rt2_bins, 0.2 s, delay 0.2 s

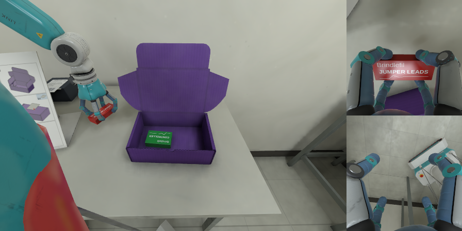R 106 -470 76, 0 0 -100, -13 99 0, 102, tips 0 -58 123, 57 0 123, 0 58 123, -57 0 123. L 241 497 66, 1 0 -100, 50 87 0, 54, tips 0 33 122, 34 0 123, 0 -34 122, -35 0 123. Base. Head 42 42. Camera 138 56 382, 55 50 -67, 67 -74 0

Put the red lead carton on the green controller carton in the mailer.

0 128 128 128 128 128 128 49 128 128 128 128 128 128 128 128 128 128 128 128 134 96 140 130 126 151 175 128 128 128 128 128 128 128 128 128 128 128 128 128 128 128 128 128
